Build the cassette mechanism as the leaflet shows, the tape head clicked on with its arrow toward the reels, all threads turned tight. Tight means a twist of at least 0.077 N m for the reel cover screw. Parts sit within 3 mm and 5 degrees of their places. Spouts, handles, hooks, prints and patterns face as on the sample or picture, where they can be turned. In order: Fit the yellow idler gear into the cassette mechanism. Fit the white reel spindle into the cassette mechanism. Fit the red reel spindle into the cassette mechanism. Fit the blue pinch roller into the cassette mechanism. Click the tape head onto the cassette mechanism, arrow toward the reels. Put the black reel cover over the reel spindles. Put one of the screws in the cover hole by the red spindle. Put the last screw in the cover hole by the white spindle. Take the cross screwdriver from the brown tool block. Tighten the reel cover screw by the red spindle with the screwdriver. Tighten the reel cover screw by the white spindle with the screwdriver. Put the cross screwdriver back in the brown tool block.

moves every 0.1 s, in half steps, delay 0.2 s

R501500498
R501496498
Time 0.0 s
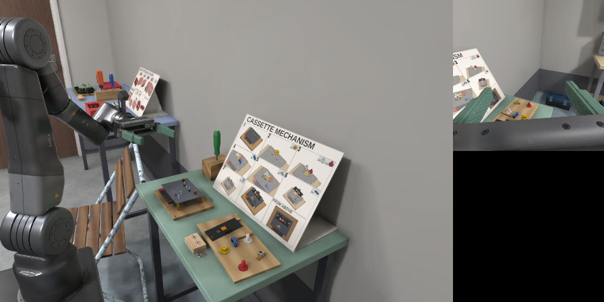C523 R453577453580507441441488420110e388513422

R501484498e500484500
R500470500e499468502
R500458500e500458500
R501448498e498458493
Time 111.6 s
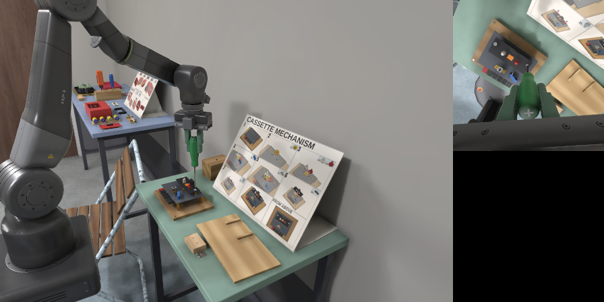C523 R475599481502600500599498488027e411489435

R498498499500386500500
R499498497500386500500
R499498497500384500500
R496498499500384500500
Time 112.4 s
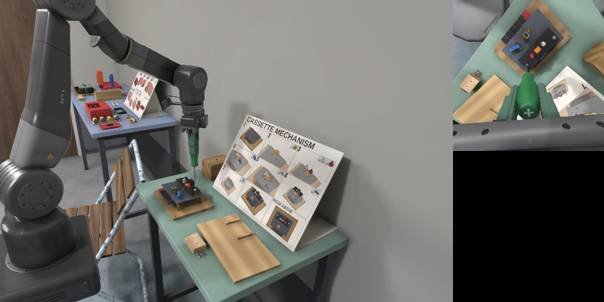C523 R474599481500600502498498600027e412489435

R499498497500384500500
R499498497500386500500
R499498497501386498500
R499498497501384498500
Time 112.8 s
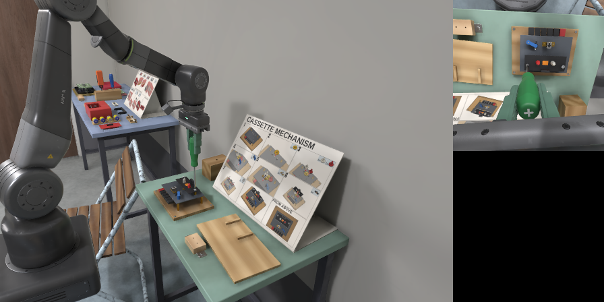C523 R474599481498600502423498564027e412490435

R498498499500384500500
R498500499500386500500
R499500497501386498500
R499498497501386498500
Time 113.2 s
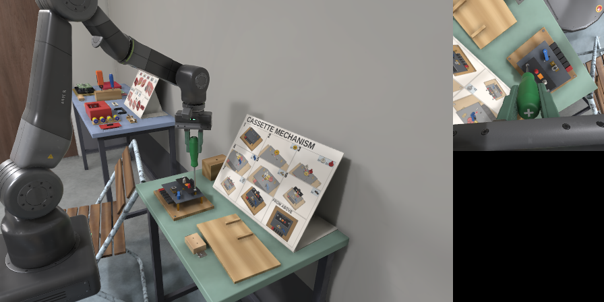C523 R474599481498600500401498483027e413490436

R501498498500392500500
R501506498500432500500
R499514497501484498500
R496510499500544500500
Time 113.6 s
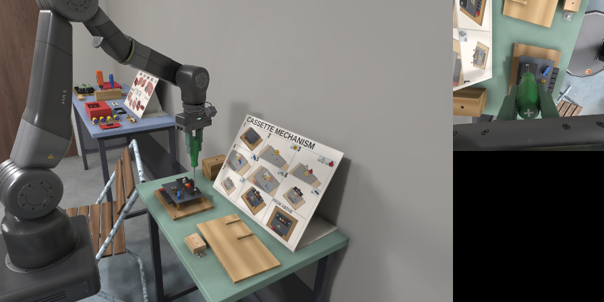C523 R475600481498600499443498418027e413490436

R498506499500590500500
R498506499500610500500
R498506499500616500500
R498506499499616502500
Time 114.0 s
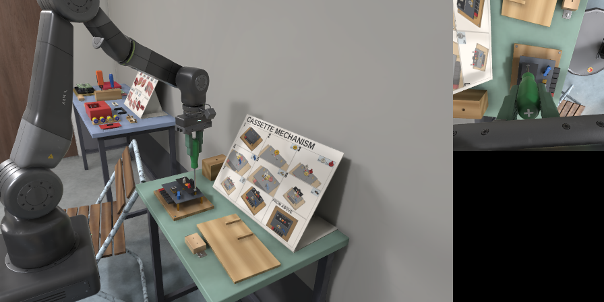C523 R474601481499600500416499447027e413490436

R498506499501616503500
R498506499502616501500
R498506499500618500500
R498506499500618500500
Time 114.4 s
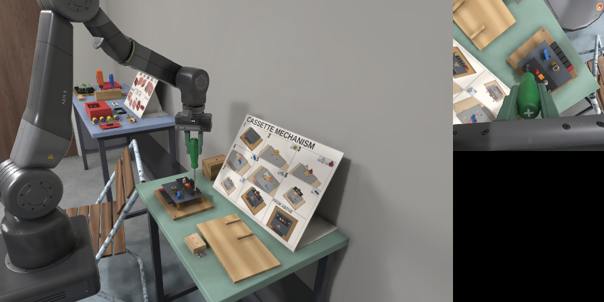C523 R474601481499600501404499528027e413490436

R500506500502616501500
R500506500502616501500
R500506500502616501500
R500506500502616501500
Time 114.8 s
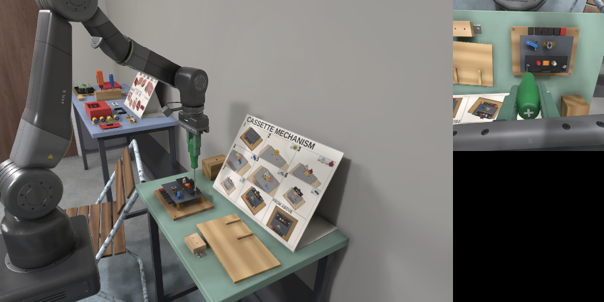C523 R474601481500600502458498591027e412490436

R500506500502616501500
R500506500500616500500
R500506500501616498500
R500506500501616498500
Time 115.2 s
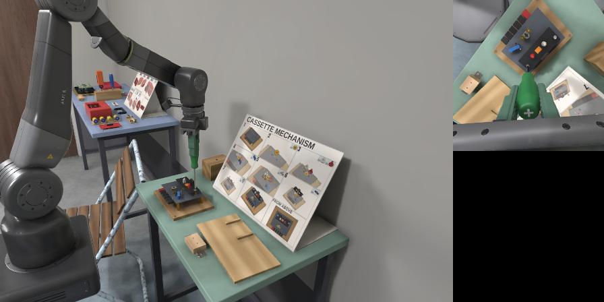C523 R475601481501600501541499591027e412490436

R501506498501618498500
R501506498501618498500
R501506498501608498500
R501506498501570498500
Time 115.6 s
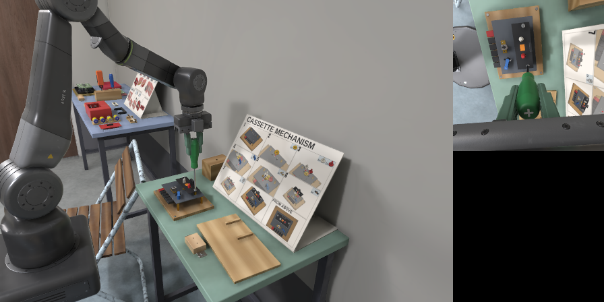C523 R474601481501600500596499529027e412490436

hold
hold
hold
R501484498500498500500
